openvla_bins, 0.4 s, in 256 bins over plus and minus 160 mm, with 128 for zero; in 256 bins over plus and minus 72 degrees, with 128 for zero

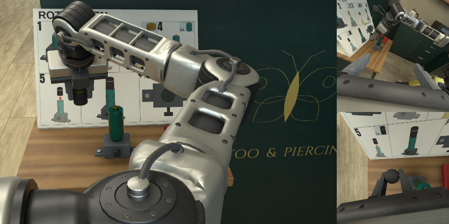R -196 -42 788, -17 53 83, 95 -12 28, 30. L -436 -67 556, 91 23 35, 25 35 -90, 110. Camera 533, 5 -85 -53

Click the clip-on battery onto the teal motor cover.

183 123 105 127 138 133 46 128 128 128 128 128 128 255
